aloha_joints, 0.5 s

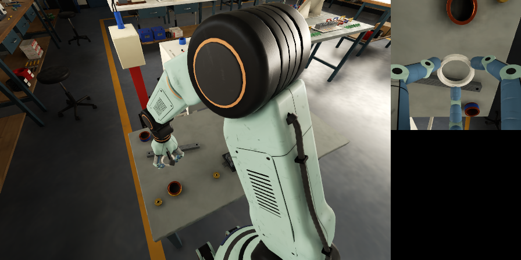R joints -18 21 114 -3 37 -39, 405 138 117, 0 1 -100, 50 86 1, 51, tips 0 -33 146, 29 16 146, -30 17 146. Torso joints 282. Base. Camera 42 178 709, 59 -27 -76, -42 -91 0
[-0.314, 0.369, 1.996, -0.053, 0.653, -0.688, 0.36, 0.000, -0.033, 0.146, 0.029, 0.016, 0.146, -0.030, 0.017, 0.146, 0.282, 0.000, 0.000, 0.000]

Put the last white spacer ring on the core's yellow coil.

[-0.042, 0.209, 2.111, -0.004, 0.698, -0.997, 0.26, 0.000, -0.022, 0.142, 0.014, 0.007, 0.140, -0.015, 0.009, 0.141, 0.282, 0.000, 0.000, 0.000]
